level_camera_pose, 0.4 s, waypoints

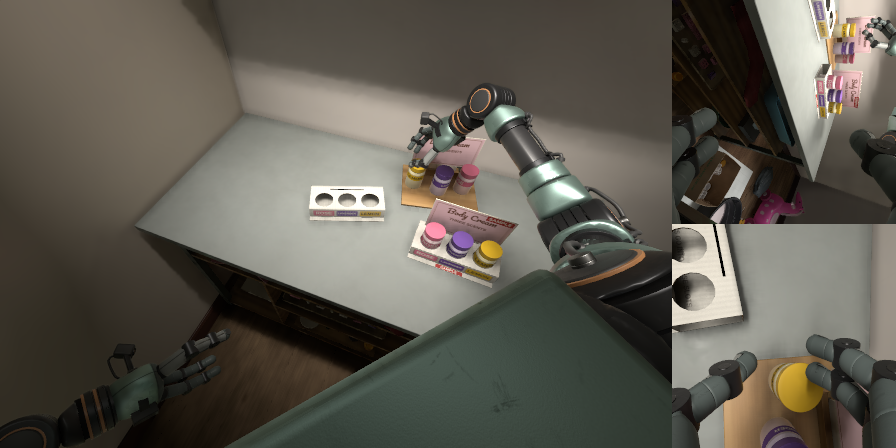R 219 534 625, -44 84 30, 20 -24 95, 36, tips 0 -29 146, 12 24 147, -12 24 147. L -214 545 113, 69 47 55, 40 -88 24, 100, tips 0 59 145, 12 -58 147, -12 -58 147. Base. Camera 1464, 0 81 59, 100 0 0
R555633406456584530520476595036t500500500i500500500m500500500 L447636278569547555540412524100t500500500i500500500m500500500 B500500500

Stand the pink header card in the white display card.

R575624414472586544526463589030t500504499i500497499m500497499
